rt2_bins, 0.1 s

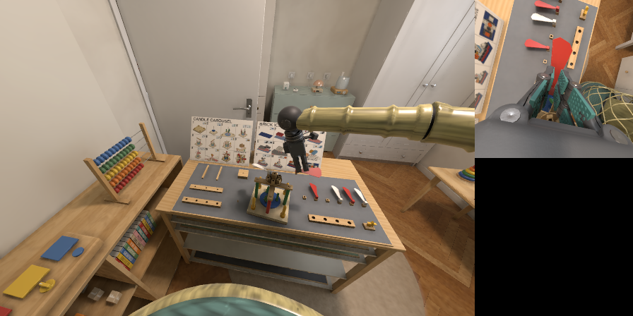R 706 -96 255, 5 -39 -92, -100 -9 -1, 11. Base. Camera 134 23 700, 76 22 -61, 28 -96 0

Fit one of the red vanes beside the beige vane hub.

0 119 139 135 126 128 97 241 128 128 128
